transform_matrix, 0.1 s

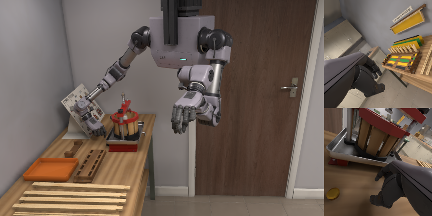R 178 -503 36, -16 -3 -99, -4 100 -2, 25, tips 15 19 124, 23 74 126, 5 44 74, -11 40 66, -27 38 59. L 508 288 410, 29 6 -95, -96 0 -29, 22, tips 15 -28 124, 22 -66 126, 5 -65 125, -11 -40 66, -27 -37 60. Base. Camera 1242 718 815, -77 -53 -36, -56 83 -3
right matrix: -0.985 -0.042 -0.165 0.178 -0.039 0.999 -0.026 -0.503 0.166 -0.019 -0.986 0.036; gripper: 0.025; thumb: 0.015 0.019 0.124; index: 0.023 0.074 0.126; middle: 0.005 0.044 0.074; ring: -0.011 0.040 0.066; little: -0.027 0.038 0.059
left matrix: 0.014 -0.956 0.293 0.508 -0.998 0.005 0.064 0.288 -0.063 -0.294 -0.954 0.410; gripper: 0.022; thumb: 0.015 -0.028 0.124; index: 0.022 -0.066 0.126; middle: 0.005 -0.065 0.125; ring: -0.011 -0.040 0.066; little: -0.027 -0.037 0.060
base: 0.000 0.000 0.000

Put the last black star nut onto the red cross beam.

right matrix: -0.958 0.183 -0.223 0.184 0.180 0.983 0.034 -0.495 0.225 -0.007 -0.974 0.038; little: -0.027 0.038 0.060
left matrix: 0.014 -0.956 0.294 0.508 -0.998 0.005 0.064 0.288 -0.063 -0.294 -0.954 0.410
